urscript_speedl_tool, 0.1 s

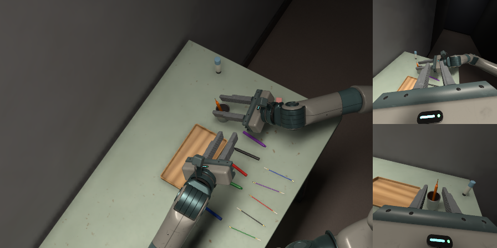R -60 1793 890, -84 40 37, 40 0 92, 48. L -38 1586 688, 35 41 84, 92 -29 -24, 32. Camera 1871, -9 90 42, 100 9 0

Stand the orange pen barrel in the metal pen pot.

speedl(in_tool([0.000, 0.000, 0.000, 0.00, 0.00, 0.00]), a=5) # right
rq_move(156) # right
speedl(in_tool([0.000, 0.000, 0.000, 0.00, 0.00, 0.00]), a=5) # left
rq_move(191) # left
